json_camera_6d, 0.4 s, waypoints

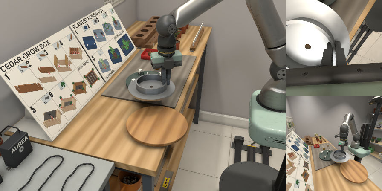R 89 -54 1072, 3 85 53, 98 -13 15, 5. Base. Camera 636, -2 -84 -53
{"arm": {"position": [0.089, -0.054, 1.072], "rotation": [-0.192, -0.518, 0.833, 0.981, -0.126, 0.148], "gripper": 0.005}, "base": [0.000, 0.000, 0.000]}

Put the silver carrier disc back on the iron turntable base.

{"arm": {"position": [0.081, -0.106, 1.151], "rotation": [-0.191, -0.521, 0.832, 0.982, -0.115, 0.153], "gripper": 0.000}, "base": [0.000, 0.000, 0.000]}
